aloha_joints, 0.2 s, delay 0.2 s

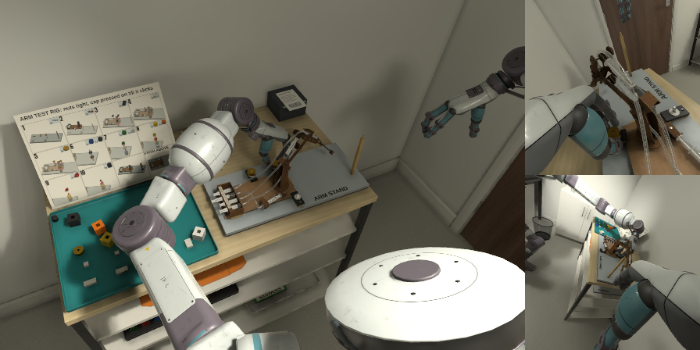R joints -22 127 52 65 149 -82 -83, 805 -449 222, 0 1 -100, 9 100 1, 119, tips 21 -14 152, 30 130 154, 6 130 155. L joints 111 32 -66 74 99 -73 -25, 866 73 62, -18 -8 -98, -43 90 1, 23, tips 22 -33 154, 33 -77 154, 9 -76 152. Torso joints 291. Base. Camera -36 240 1015, 66 -9 -75, -10 -99 4
[1.929, 0.566, -1.156, 1.294, 1.721, -1.266, -0.434, 0.19, 0.022, -0.033, 0.154, 0.033, -0.077, 0.154, 0.009, -0.076, 0.152, -0.392, 2.218, 0.913, 1.132, 2.595, -1.435, -1.445, 1.00, 0.021, -0.014, 0.152, 0.030, 0.130, 0.154, 0.006, 0.130, 0.155, 0.291, 0.000, 0.000, 0.000]

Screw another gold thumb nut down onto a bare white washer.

[1.937, 0.685, -1.238, 1.565, 1.359, -1.063, 0.336, 0.18, 0.023, -0.035, 0.153, 0.033, -0.078, 0.154, 0.009, -0.077, 0.152, -0.391, 2.218, 0.913, 1.133, 2.594, -1.434, -1.445, 1.00, 0.021, -0.014, 0.152, 0.030, 0.130, 0.154, 0.006, 0.130, 0.155, 0.291, 0.000, 0.000, 0.000]
